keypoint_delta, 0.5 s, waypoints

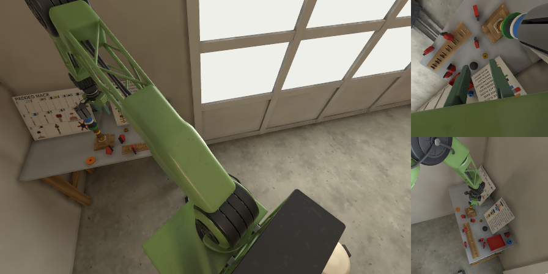R -580 793 765, 0 100 1, -97 0 24, 40. Base. Camera 1066, 0 80 60, 100 0 0

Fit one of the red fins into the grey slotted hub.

R515675502493500501508501496 B500500500
